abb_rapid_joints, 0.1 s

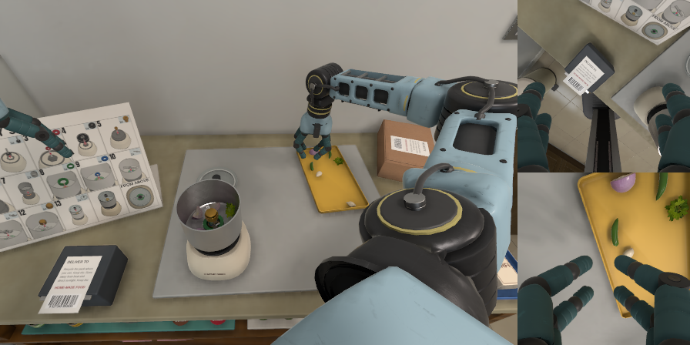R joints 59 92 -71 86 -88 77 -42, 385 -574 111, 1 0 -100, -81 -58 -1, 21, tips 18 -19 131, 19 18 131, -19 19 131, -19 -19 131. L joints 111 -12 -106 23 -63 101 -55, 577 0 332, 0 0 -100, 0 -100 0, 112, tips 19 66 131, 19 -66 131, -19 -66 131, -19 66 131. Torso joints 768. Base. Head -46 46. Camera 109 -61 609, 48 -50 -72, -72 -69 0
T_ROB_R: MoveAbsJ [59.2,92.3,-71.4,86.0,-88.0,77.4,-41.8], vmax, fine, tool0;
T_ROB_R: g_MoveTo 20.7;
T_ROB_R: Set_thumb [18.4,-18.6,131.0];
T_ROB_R: Set_index [18.6,18.3,130.8];
T_ROB_R: Set_middle [-18.6,18.5,130.8];
T_ROB_R: Set_ring [-18.6,-19.1,130.9];
T_ROB_L: MoveAbsJ [110.9,-12.4,-105.9,22.7,-63.5,101.1,-55.1], vmax, fine, tool0;
T_ROB_L: g_MoveTo 111.7;
T_ROB_L: Set_thumb [18.6,66.1,131.0];
T_ROB_L: Set_index [18.6,-66.1,131.0];
T_ROB_L: Set_middle [-18.6,-66.1,131.0];
T_ROB_L: Set_ring [-18.6,66.1,131.0];
Set_torso [768.5];
Set_base [0.0,0.0,0.0];
Set_head [-46.4,46.2];

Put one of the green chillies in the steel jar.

T_ROB_R: MoveAbsJ [57.1,87.1,-72.6,73.6,-88.0,73.6,-53.9], vmax, fine, tool0;
T_ROB_R: g_MoveTo 21.1;
T_ROB_R: Set_thumb [18.4,-18.4,130.7];
T_ROB_R: Set_index [18.6,18.6,130.9];
T_ROB_R: Set_middle [-18.6,19.3,131.6];
T_ROB_R: Set_ring [-18.6,-19.0,131.7];
T_ROB_L: MoveAbsJ [111.0,-12.2,-105.9,23.2,-63.4,101.1,-54.9], vmax, fine, tool0;
Set_base [0.1,0.1,0.0];
